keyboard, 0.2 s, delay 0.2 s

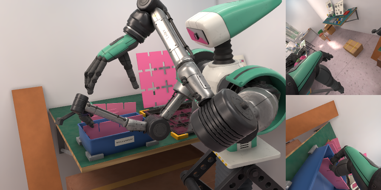R -245 483 1184, 34 85 40, -47 -21 85, 0, tips 16 39 123, 24 51 126, 7 52 125, -10 43 56, -22 42 51. L -83 189 721, 0 100 -1, 98 0 19, 96, tips 15 12 123, 21 -106 124, 4 -106 125, -13 -107 122, -28 -104 102. Base. Camera 592, -1 29 96, 100 3 0

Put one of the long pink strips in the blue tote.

R> f8 l1
